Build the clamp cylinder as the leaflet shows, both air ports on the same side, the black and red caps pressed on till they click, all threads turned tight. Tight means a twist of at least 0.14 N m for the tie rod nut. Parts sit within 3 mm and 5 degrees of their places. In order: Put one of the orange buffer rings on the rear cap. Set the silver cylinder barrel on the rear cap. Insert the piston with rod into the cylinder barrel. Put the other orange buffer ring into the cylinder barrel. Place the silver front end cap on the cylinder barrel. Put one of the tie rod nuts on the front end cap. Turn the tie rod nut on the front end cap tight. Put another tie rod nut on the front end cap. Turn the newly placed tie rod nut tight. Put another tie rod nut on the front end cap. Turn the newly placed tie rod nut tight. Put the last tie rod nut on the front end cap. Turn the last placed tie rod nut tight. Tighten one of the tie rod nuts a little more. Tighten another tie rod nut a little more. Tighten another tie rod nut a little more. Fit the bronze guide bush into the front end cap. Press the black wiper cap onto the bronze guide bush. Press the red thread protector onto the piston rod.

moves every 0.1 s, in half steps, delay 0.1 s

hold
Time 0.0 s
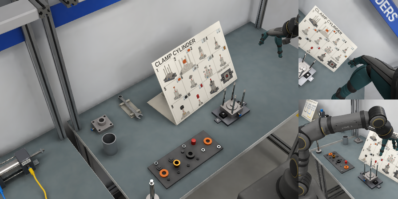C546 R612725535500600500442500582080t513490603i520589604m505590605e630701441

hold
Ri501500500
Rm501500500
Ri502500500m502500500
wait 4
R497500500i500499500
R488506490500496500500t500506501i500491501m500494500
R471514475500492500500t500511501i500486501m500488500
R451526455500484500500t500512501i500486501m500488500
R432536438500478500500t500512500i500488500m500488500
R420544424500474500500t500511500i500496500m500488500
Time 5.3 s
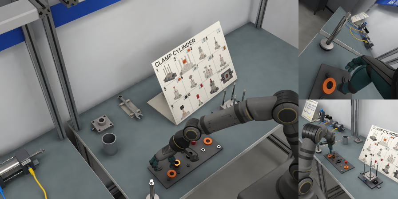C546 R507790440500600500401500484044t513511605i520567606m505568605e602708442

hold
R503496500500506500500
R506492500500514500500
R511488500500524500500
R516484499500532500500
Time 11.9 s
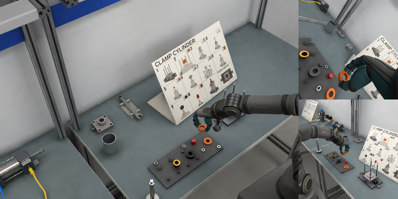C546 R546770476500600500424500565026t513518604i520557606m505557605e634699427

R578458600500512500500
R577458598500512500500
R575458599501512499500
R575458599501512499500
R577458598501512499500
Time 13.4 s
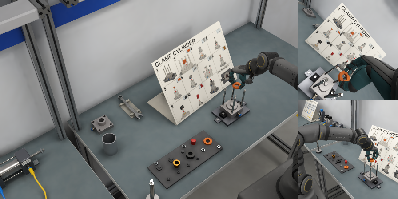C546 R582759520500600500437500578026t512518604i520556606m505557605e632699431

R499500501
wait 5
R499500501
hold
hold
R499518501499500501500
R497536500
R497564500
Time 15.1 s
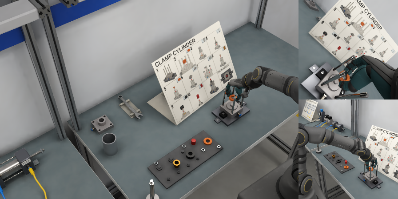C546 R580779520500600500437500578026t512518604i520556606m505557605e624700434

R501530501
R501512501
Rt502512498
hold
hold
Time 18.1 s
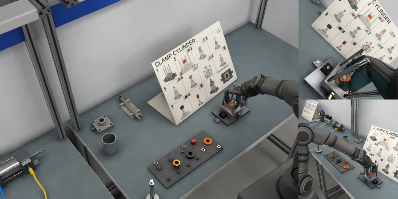C546 R581788520500600500436500577029t513516605i520558606m505558605e618701437

Rt500496500i500505500m500505500
Rt500495500i500510500m500507500
Rt500497500
Rt500499500i500505500m500504500
Ri500501500
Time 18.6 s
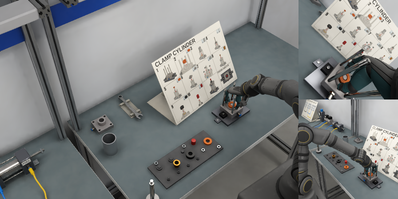C546 R581788520500600500436500577041t513512605i520566606m505565605e618701437

hold
Ri500499500
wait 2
R501480501t500496500i500504500m500505500
R500458503t500490500i500510500m500510500
R499426501t500486500i500514500m500514500
R499404501m500511500
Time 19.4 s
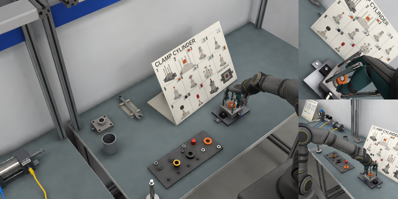C546 R581784520500600500436500577054t512506605i520573606m506573605e619701436

R500390500
R496390498
R479412489499498499500
R457442480
R429476464499494499500
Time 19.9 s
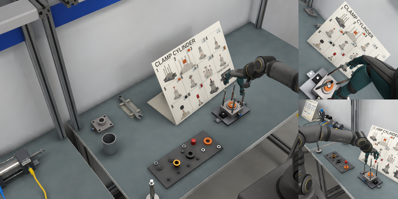C546 R578762519500600500436500577071t512497605i520581606m506581605e631699432

R407498452500494500500
R392512445500492500500
R386518441500492500500
R385518443500492500500
R388518443501492501500
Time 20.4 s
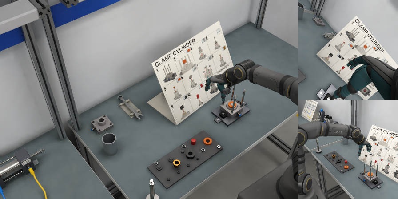C546 R557762508501600500432501573071t513497605i520581606m506582605e626699431

R396516446501492501500
R407514452499492501500
R428512463
R449508474499496501500
R471504486
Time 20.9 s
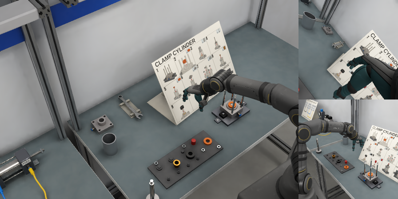C546 R535765497501600499428501570071t513497605i520581606m506582605e614701431

hold
hold
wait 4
R503498503
hold
hold
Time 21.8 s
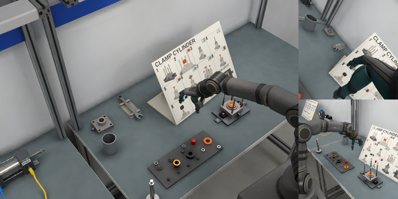C546 R533766496500600500428500569071t513497605i520581606m506582605e612702431

hold
hold
B504507502
B512518504
B520532507
B526542510
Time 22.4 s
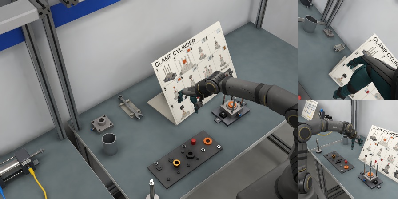C546 R530765495500600500428500569071t513497605i520581606m506582605e608702431

B530549512
B532551513
B531550512
B528544510
B522535508
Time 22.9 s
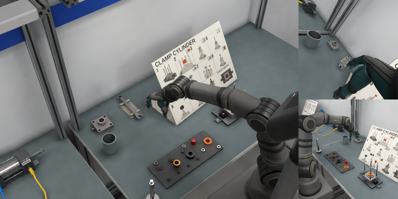C546 R497766489500600500425501566071t513497605i520581606m506582605e580702427

B514523506
hold
hold
hold
hold
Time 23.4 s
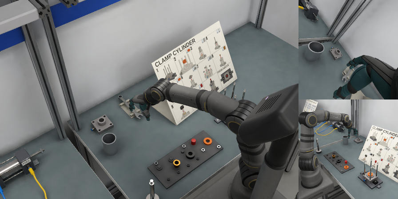C546 R484765486500600499424501565071t513497605i520581606m506582605e567702426

hold
hold
hold
R488500492
R470500482500498500500
R445500467500496500500
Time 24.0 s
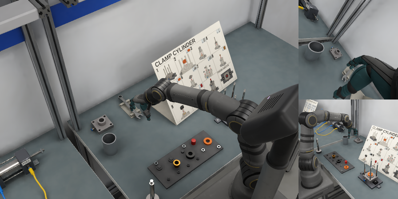C546 R484765485500600500424500565071t513497605i520581606m506582605e567702425

R427502453500494500500
R412502443500492500500
R403502439501492501500
R403504439501492501500
R413508444
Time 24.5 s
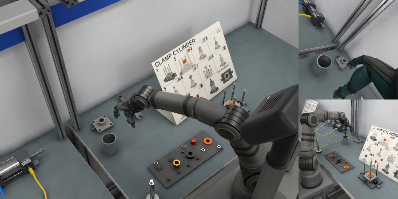C546 R467766475501600500421501561071t513497605i520581606m506582605e557706424

R435524459499496501500
R460540474
R482548489
R494542497
R500526500
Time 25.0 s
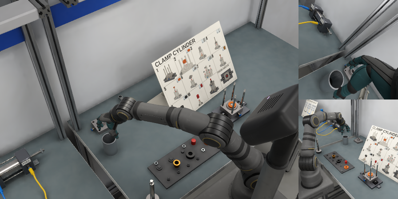C546 R453772467500600500419501559071t513497605i520581606m506582605e547712422

hold
hold
hold
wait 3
R500510506
R498522507500498500500
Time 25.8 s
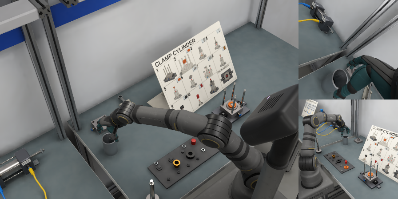C546 R453775466500600500419500559071t513497605i520581606m506582605e546713422

R498536507
R500540506
R501538504
R503530503501500501500
R501518501
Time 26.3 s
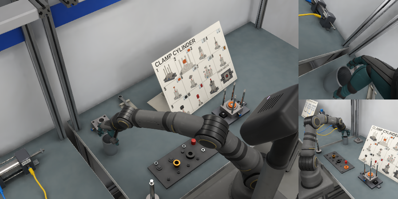C546 R453783467500600500419500558071t513497605i520581606m506582605e544714422

hold
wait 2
Rt500502500i500499500m500498500
Rt500504500i500497500m500495500
hold
Rt500504500i500497500m500495500
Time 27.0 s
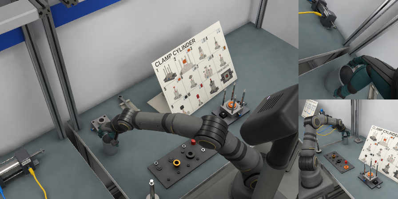C546 R453785467500600500419499558066t513500605i520579606m506579605e544715422

Rt500504500i500497500m500495500
Rm500495500
Rt500504500i500497500m500495500
Rt500504500i500497500m500495500
Rm500495500
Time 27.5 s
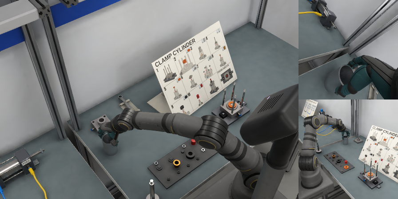C546 R453785467500600500419499558056t513504605i520575606m505571605e544715422

Rt500498500i500497500m500499500
Rt500498500
Ri500497500
Ri500497500
Ri500497500
Ri500497500
Rt500505500i500499499m500497499
Rt501516499i500494499m500492498
Rt501526497i499489499m500488497
Rt501528496i499488499m499487497
Rt501529495i499485498m499484496
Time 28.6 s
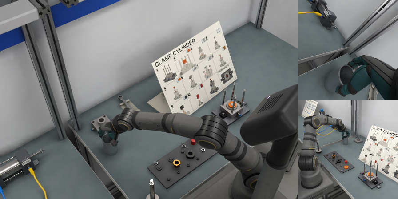C546 R453785467500600500419499558050t513506605i520569605m506569605e544715422

hold
Ri499485498
Rt502528495
hold
R501496501
R501482501
R504462502
R518446508
R537442517500502500500
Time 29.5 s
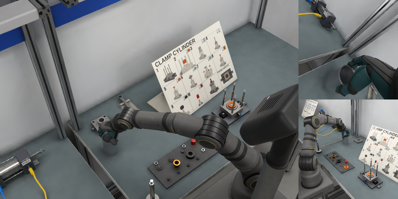C546 R453782467500600500419499558049t513506604i520568605m505568605e544714422

R567446531499504499500
R592454541499506499500
R608460547500508500500
R613462549500508500500
R614462550
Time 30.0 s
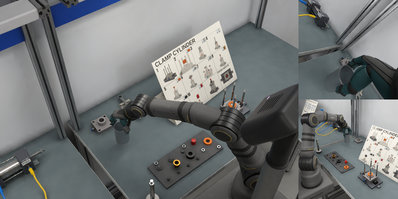C546 R468771473500600500420499561049t513506604i520568605m505568605e557706423

R615464552500506497500
R617464550500506497500
R615464549500508497500
R614464550499508499500
R614464550499508499500
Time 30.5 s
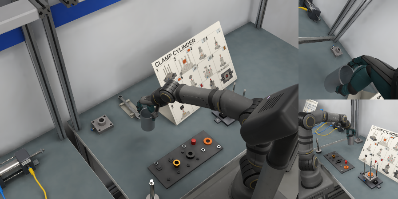C546 R493763484500600501424499565049t513506604i520568605m505568605e578699425

R615464552500508500500e592502508
R614462550500506500500
R614464550499506499500
R615464552500508497500
R614464550500508497500
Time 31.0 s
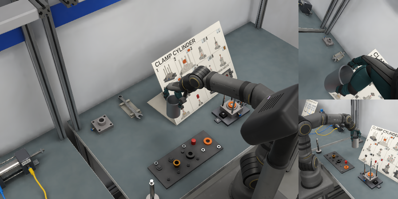C546 R519755494499600500427499568049t513506604i520568605m505568605e598700426

R614462550501508499500
R614462550500506500500e554518497
R614464550499506499500e547518498
R614464550499506499500e541518500
R612464551499508499500
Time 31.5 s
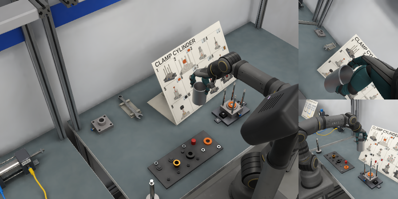C546 R545747505499600500431499572049t513506604i520568605m505568605e612704425

R611464550500508500500
R611464550500508500500
R604468545501506499500
R596474542500506497500
R574494533500504497500
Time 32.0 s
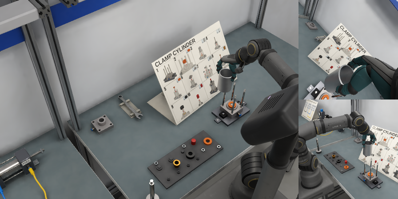C546 R570740515499600500435499576049t513506604i520568605m505568605e617707425

R549514523e517510509
R525530512500502500500
R510536505
R501526501t501529495i498485498m501485497
hold
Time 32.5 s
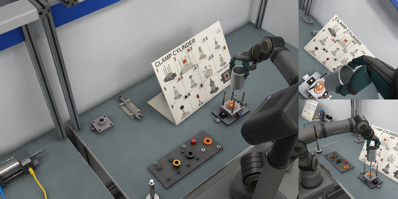C546 R582743520500600500437500577049t513506604i520568605m505568605e621709427

hold
hold
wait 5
R497500500
hold
hold
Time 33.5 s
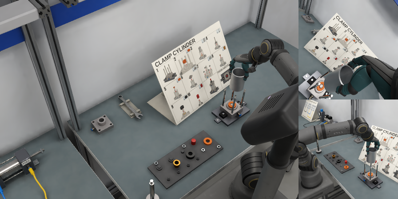C546 R581744520500600500437500577049t512506604i520568605m506568605e621709427

hold
R496516504501500499500t503529495
R494538505
R494568505
R498586504
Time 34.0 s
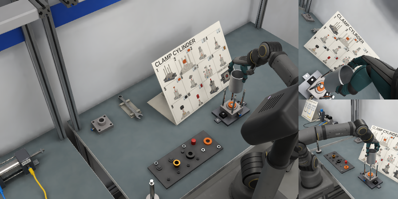C546 R581748520501600501437500577049t513506605i520568605m506568605e621709427

R499598501
R500596500
R499580501
R499558501
R500532500
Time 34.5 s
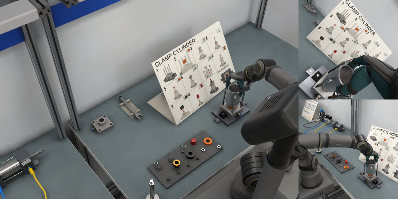C546 R581769520500600501437500577049t513506605i520568605m506568605e623710428

R500514500
hold
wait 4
R499502501501500501500
R500506503
R501510501
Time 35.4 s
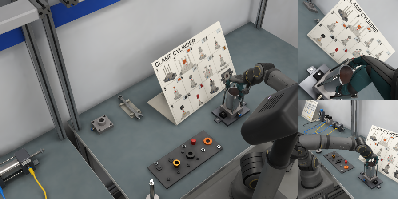C546 R581772520500600501437499577049t513506605i520568605m506568605e623711428

R501512501500498500500
R501512501
R500510503
R500508503
R499506501
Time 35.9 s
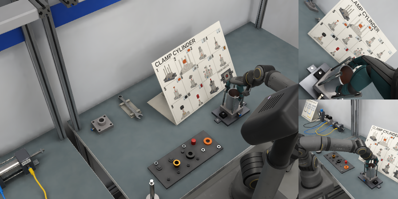C546 R581774520500600501436499577049t513506605i520568605m506568605e624711429

R499506501
R499506501
hold
R499500501
hold
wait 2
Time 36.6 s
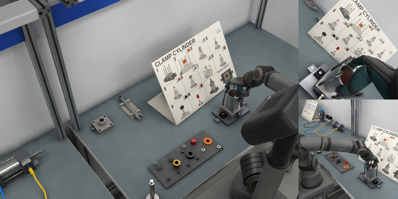C546 R581775521500600501436499577052t513504605i520569606m506569605e624711429

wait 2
Rt501523497i499489499m499488497
Rt500509500i500496500m500495499
Rt500499500i500501500m500501500
Rt500499500i500501500
R500500500t500499500i500502500m500502500
Rt500499500i500502500m500502500
Rt500496500i500506500m500506500
Rt500491500i500511500m500512500
Rt500494500m500510500
hold
Rt500501500m499502500
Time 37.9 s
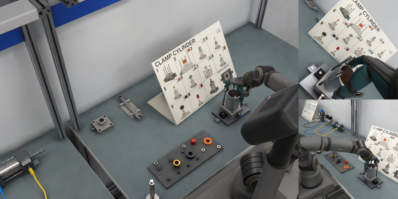C546 R581775520500600501436499577072t513496605i520581606m506581605e624711429

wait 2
Re508506500
Re525520504
Re544536509
R499500501e552548512
Re555554515
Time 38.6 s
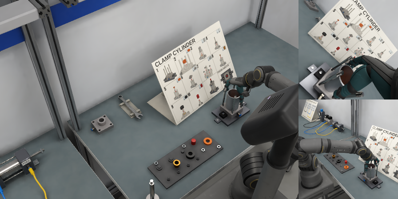C546 R581775520500600501436499577072t513497605i520582606m505582605e628714430

Re552560518
R499488501t500506500i500495500m500494500e538548514
R499470501t500511500i500489500m500489500e520526506
R497444500t500511500i500489500m500488500e503502497
R494422497t500511500i500489500m500488500e493490495
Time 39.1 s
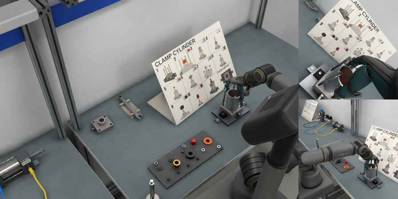C546 R581773520500600501436499577062t513502605i520577606m505577606e638725433

R485422484t500497500i500489500m500488500e492486488
R470436462500498500500t500505500i499498500m500497500
R453460437500496500500t501523496i499490498m500490497
R437476414500494500500t500505500i500496500m500497500
R426488402500492500500t500502500
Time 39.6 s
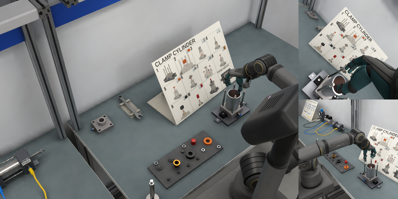C546 R576758515500600502435498576037t513514605i520564605m505563605e636722429

R424492396499492501500t500503499i500498500m500499500e500496459
R422492395497492500500t499500500i500501500m500501500e500498467
R422492395497494500500i500501500e505504482
R421492393497492500500e502502490
R422492395499492501500t500499500e499498493
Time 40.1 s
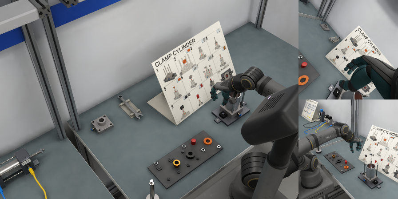C546 R559756492500600502431499573028t513519604i520560605m505560605e635721420

R422490395499492501500e492490494
R422492395499492501500e485484498
R419492395497492500500e479478503
R421492396497492500500e473474509
R419492395497492500500e466470510
